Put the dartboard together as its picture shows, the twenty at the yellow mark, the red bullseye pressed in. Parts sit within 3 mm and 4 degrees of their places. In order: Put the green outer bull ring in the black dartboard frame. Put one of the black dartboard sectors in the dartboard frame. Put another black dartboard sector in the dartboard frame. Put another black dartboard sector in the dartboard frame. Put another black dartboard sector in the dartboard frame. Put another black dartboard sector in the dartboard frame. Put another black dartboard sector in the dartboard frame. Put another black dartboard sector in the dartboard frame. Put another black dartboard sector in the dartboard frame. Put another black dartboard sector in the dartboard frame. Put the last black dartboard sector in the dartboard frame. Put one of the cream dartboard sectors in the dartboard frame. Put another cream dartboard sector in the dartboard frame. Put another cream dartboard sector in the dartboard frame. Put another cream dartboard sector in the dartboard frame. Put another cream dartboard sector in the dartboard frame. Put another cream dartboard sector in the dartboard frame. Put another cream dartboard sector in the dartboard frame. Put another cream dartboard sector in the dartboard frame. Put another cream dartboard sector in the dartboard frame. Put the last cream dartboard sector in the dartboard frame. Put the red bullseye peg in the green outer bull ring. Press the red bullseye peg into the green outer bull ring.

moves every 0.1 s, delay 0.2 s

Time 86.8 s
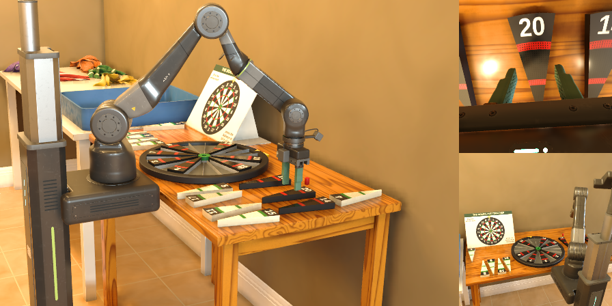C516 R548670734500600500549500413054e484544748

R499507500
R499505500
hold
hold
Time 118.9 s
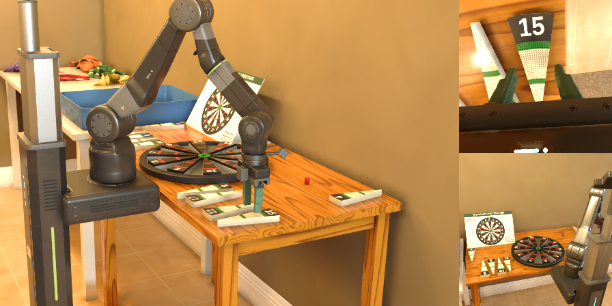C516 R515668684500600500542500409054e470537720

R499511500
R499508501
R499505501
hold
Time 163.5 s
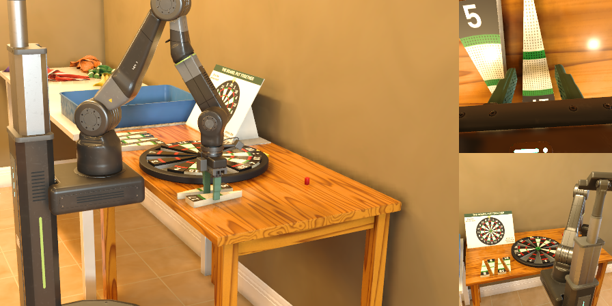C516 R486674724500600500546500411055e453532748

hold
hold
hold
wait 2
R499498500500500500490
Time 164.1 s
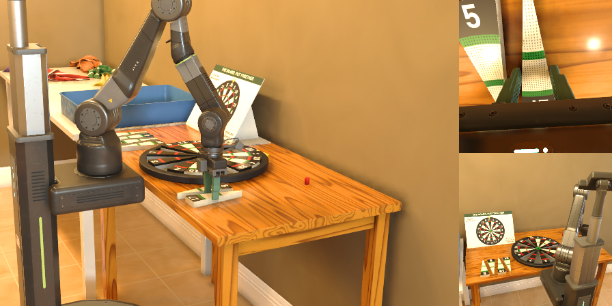C516 R486675724500600500546500411040e453533748

R499489500500500500490
R498479501
R496472507500499499500
R492468517500498500500
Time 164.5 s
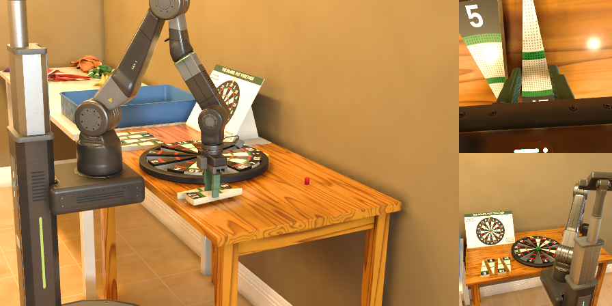C516 R486671724500600500546500411040e451531749

R486474531500496500500
R480483543500494500500
R478492549500494500500
R477497551501494500500
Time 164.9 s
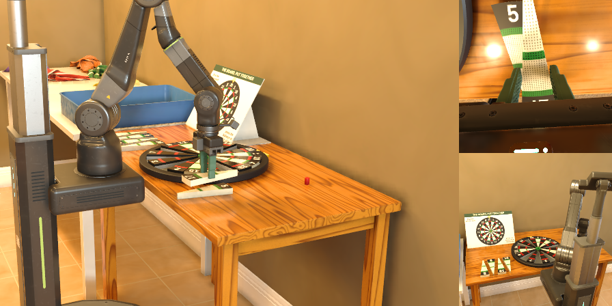C516 R482660734500600500550500413040e438523755

R477500551501494500500
R477500551501494500500
R477500552501493500500
R477500552501493500500
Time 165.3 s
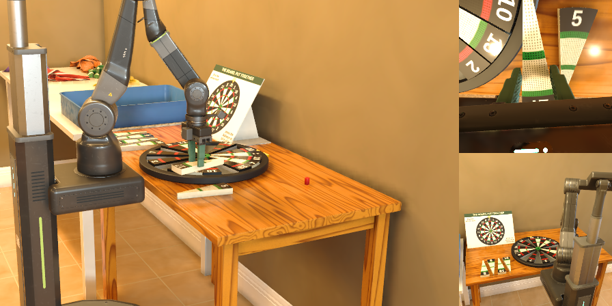C516 R472658756500600499558499418040e428519766

R477500551501494500500
R477501551501494500500
R478504549501494500500
R480507544501494501500
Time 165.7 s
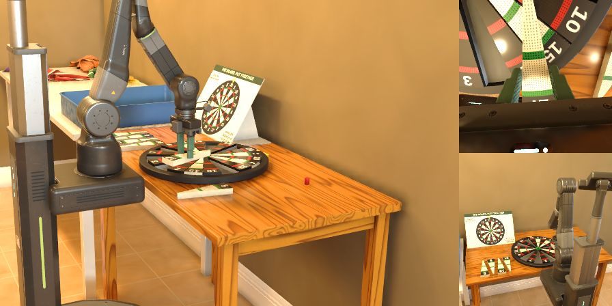C516 R462658779501600499565499424040e419517775

R486513531501496501500
R492516517501498500500
R496511507
R498504502
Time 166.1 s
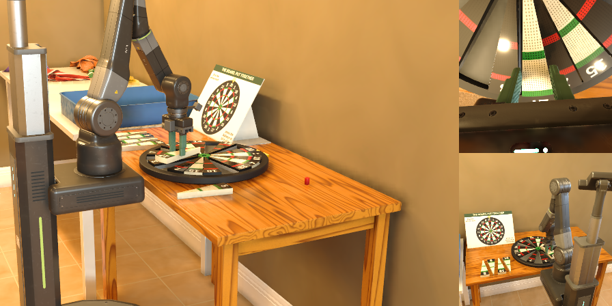C516 R455662795500600500571500429040e418518784

hold
hold
R499503500
R499507500
R500508500
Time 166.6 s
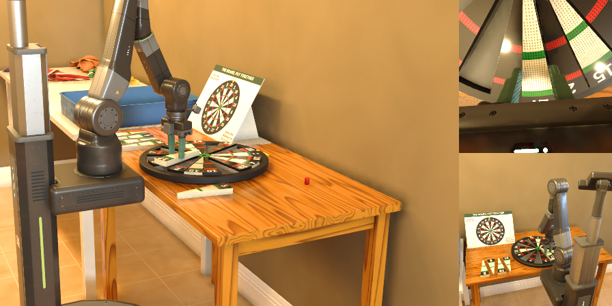C516 R455664796500600500571500430040e420520787

R500507500
R499506500
R499504500
R499502500
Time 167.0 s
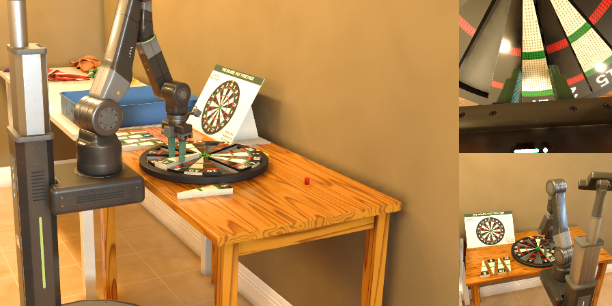C516 R455668796500600500571500430040e424521790

R499502500500500500515
hold
hold
hold
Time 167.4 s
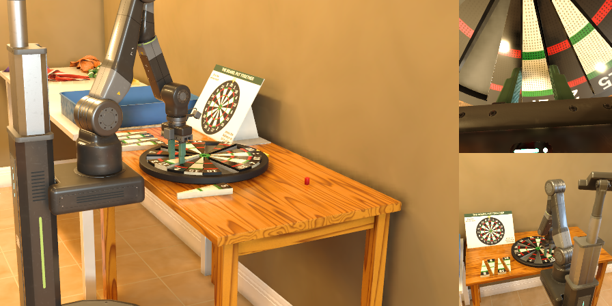C516 R455669796500600500571500430040e425522792

hold
hold
R500492498
R501485495
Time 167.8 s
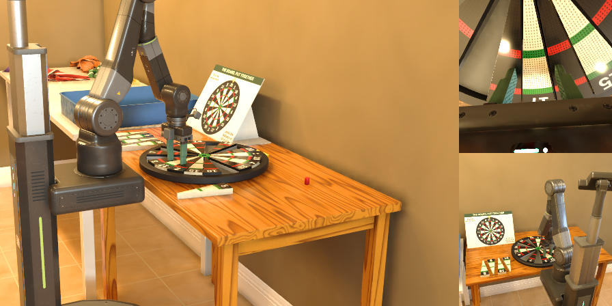C516 R455669796500600500571500430055e425522792

R505485486500502500500
R511489476500504500500
R516493466500505500500
R520496459499506500500
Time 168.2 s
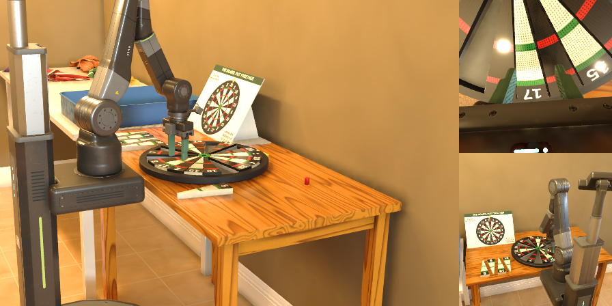C516 R457664792500600501570500428055e421520786

R521499456499507500500
R521500456499507500500
R521500455499506500500
R522500455499506499500
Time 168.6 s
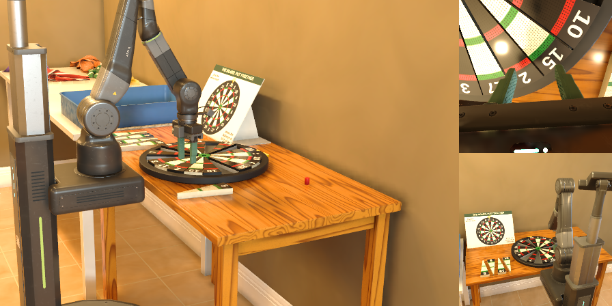C516 R466662774500600501562501422055e425519777

R521501455499507499500
R521502456499507500500
R520505458499506500500
R517508463499506500500
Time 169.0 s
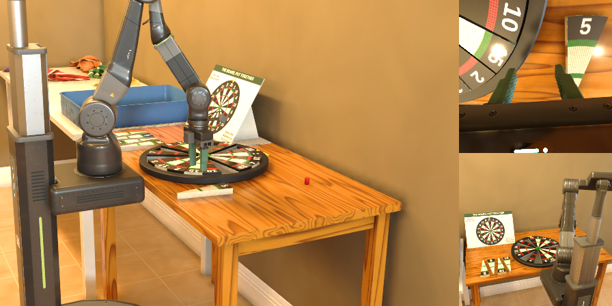C516 R476662755500600501554501416055e433521768

R512512474
R507515485499502500500
R503511493
hold
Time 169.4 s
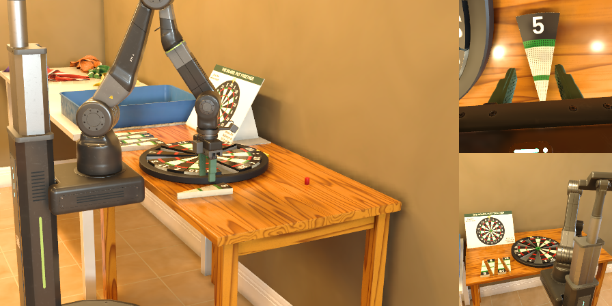C516 R483666741500600500548501412055e442525760

R499500500500500499500
hold
hold
R498505500
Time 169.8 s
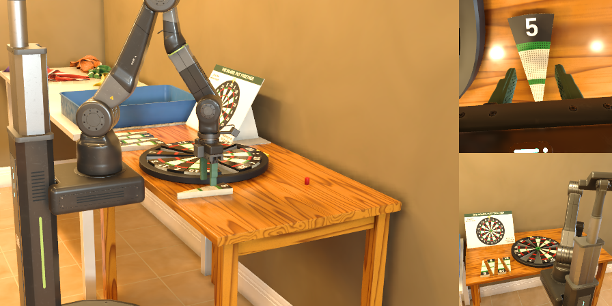C516 R483668740500600500547500412055e445527759

R498510500
R499511500
R500510500
R499508500
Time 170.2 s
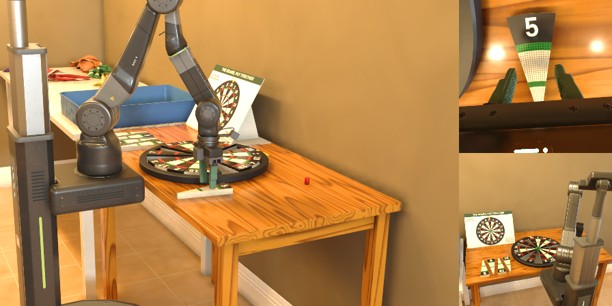C516 R483671740500600500547500412055e447528759

R499506500
hold
hold
R499499500500500500477
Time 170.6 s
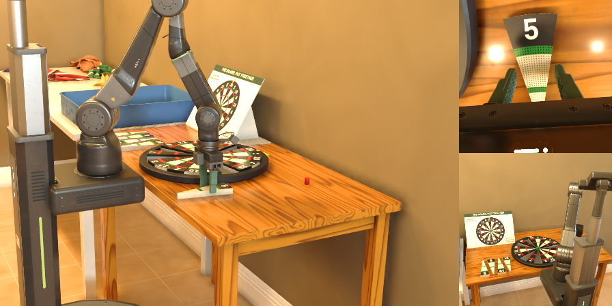C516 R483675740500600500547500412055e451530758

hold
hold
hold
hold
hold
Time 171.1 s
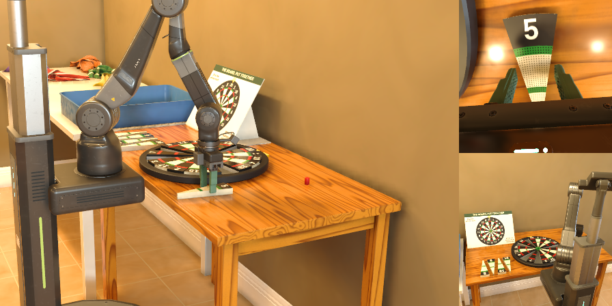C516 R483674740500600500547500412042e451530758

R499499500500500500490
R499490500500500500490
R499480502
R500471508
R502468517500499500500
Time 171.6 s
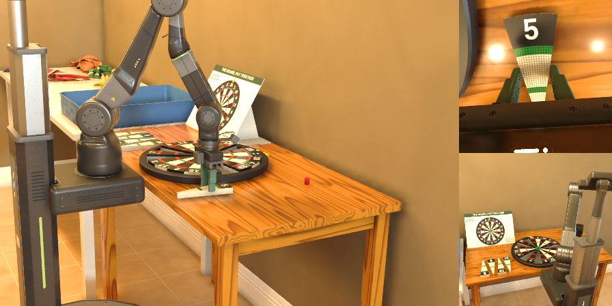C516 R483673740500600500547500412040e450529759

R505474533500497500500
R507483547500496500500
R508492553500495500500
R508497554501495500500
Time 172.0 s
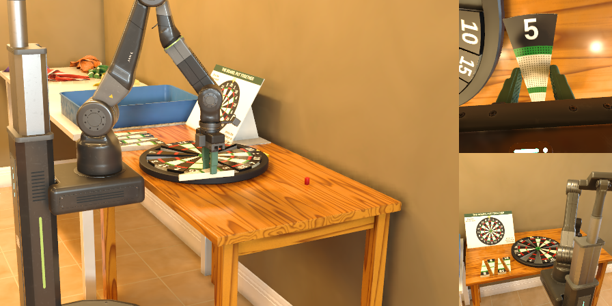C516 R484660748500600500549500413040e438523764

R509500555501495500500
R509500555501495500500
R509500556501495500500
R508500555501496500500
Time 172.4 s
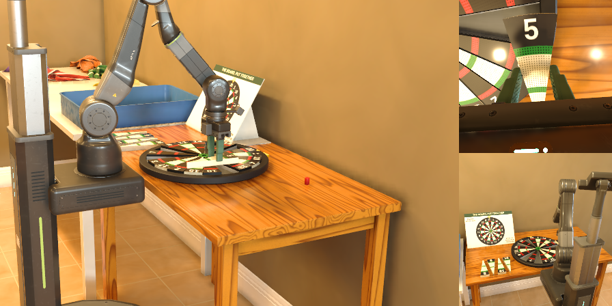C516 R488658772500600499555500417040e436523775

R508501555501496499500
R508501555501495499500
R509500555501495500500
R510500555501495500500
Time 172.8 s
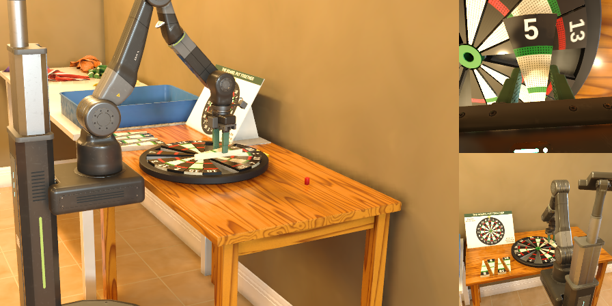C516 R493658796500600500561500421040e437525786

R509501555500495500500
R508501555500496500500
R508503552501496500500
R508507547501496500500
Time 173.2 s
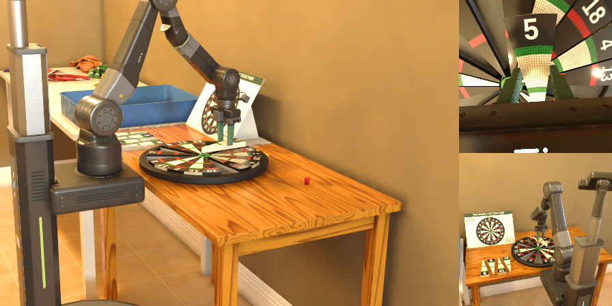C516 R497658821500600499567500426040e439530798

R505513533501497500500
R502516518
R500511506
hold
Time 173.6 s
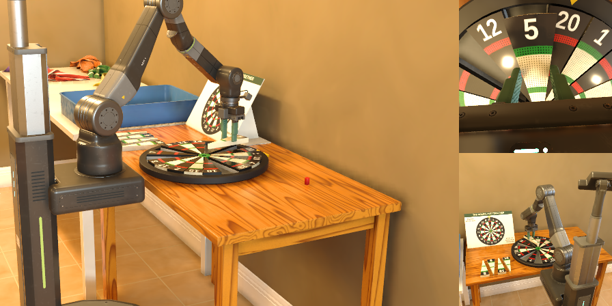C516 R500662841500600500571500429040e442537809

R499500499
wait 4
R500499499
hold
hold
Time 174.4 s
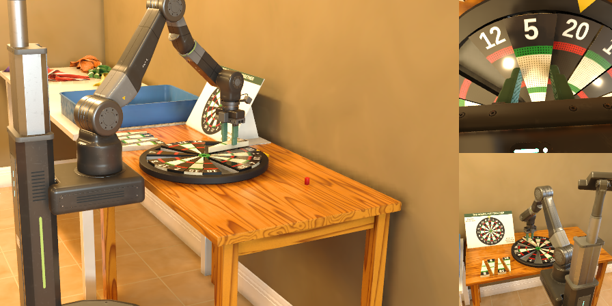C516 R500664843500600500571500430040e443538811

hold
R499503499
R499507499
R499508500
R499507500
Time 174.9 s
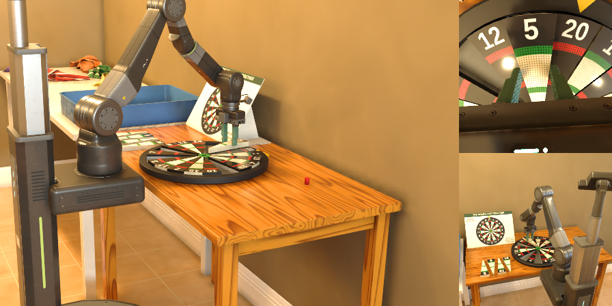C516 R500665842500600500571500430040e444539811

R499506499
R500504499
R500502499
R499501500500500500514
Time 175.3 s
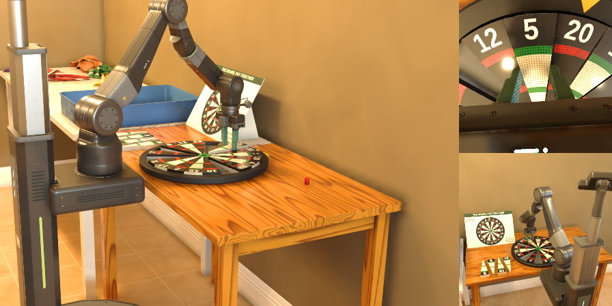C516 R500669842500600500571500430040e445540812

hold
hold
hold
hold
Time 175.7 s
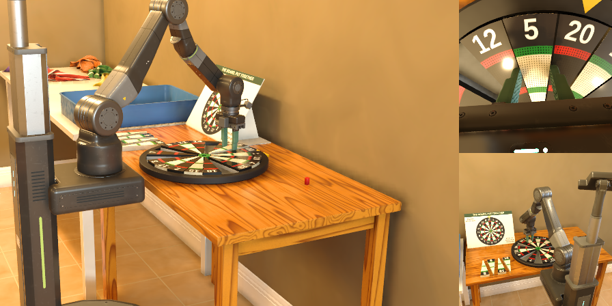C516 R500669843500600500571500430042e446541813

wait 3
R498492500
R494484501
R483484505500501499500
R471488510500503499500
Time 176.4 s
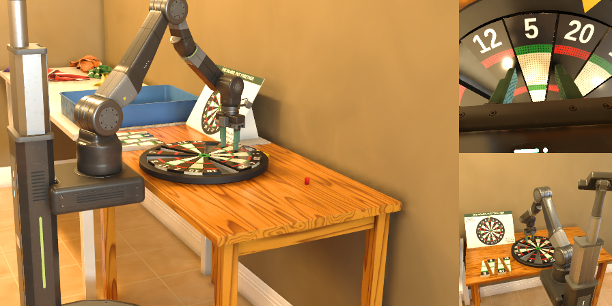C516 R500668843500600500571500430054e445540812

R460493515500504500500
R454497518500504500500
R452499518500504500500
R452499518500505501500
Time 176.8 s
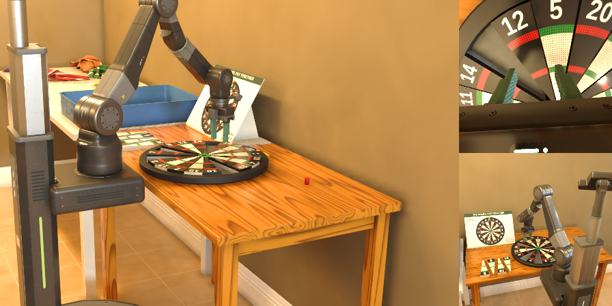C516 R489662847500600500568500427054e436535812

R452500518500505501500
R451500518500504500500
R451500518500504500500
R452500518501505500500
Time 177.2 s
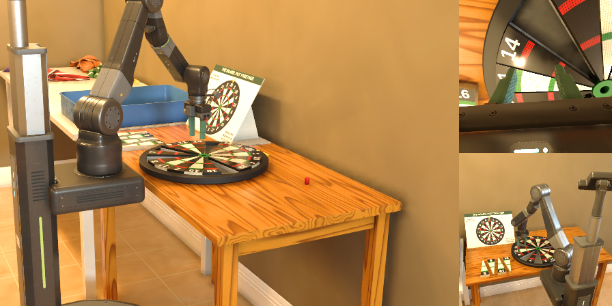C516 R467662855500600500563500422054e424531815

R452500518501505501500
R452500518500504501500
R451500518500504500500
R451500518500505500500
